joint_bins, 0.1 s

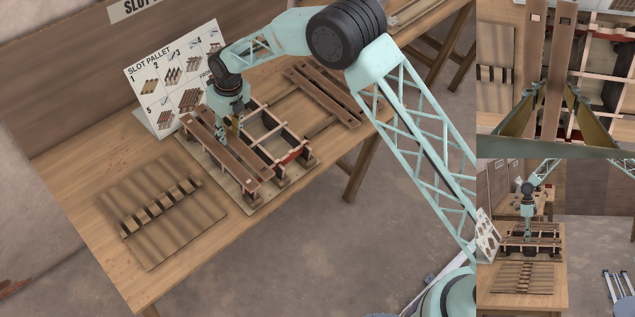R joints -4 54 84 0 42 4, 928 55 934, 0 0 -100, -1 -100 0, 44. Torso joints 221. Base. Camera 185 649 2171, 43 -37 -83, -64 -76 1

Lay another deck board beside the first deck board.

128 128 128 128 128 128 50 128 128 128 128
